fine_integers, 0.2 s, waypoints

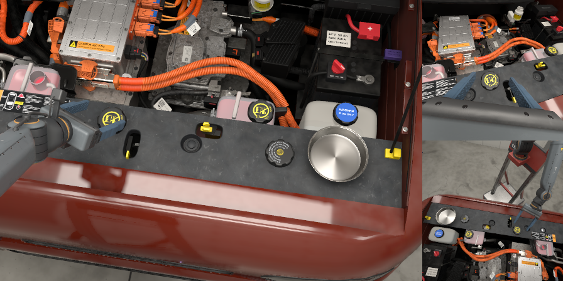R 490 525 87, 60 26 -76, 40 -92 0, 98. Camera 405 -63 1201, 22 31 -93, 81 -59 -1
48995,52496,8726,-27630,-5710,-10235,9800

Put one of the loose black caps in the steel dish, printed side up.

49089,52576,8392,-27630,-5704,-10213,9800
